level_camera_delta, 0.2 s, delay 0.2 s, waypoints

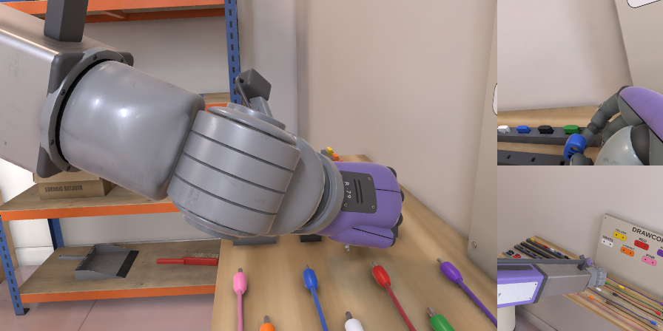R 96 166 406, -1 54 84, 100 1 1, 0, tips 18 36 103, 19 58 104, 7 33 77, -8 30 69, -18 31 62. Base. Camera 212, -1 28 96, 100 5 0

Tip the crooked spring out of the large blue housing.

R500502497464500500500t500501499i501496498m500500500r500500499l501500500 B500500500
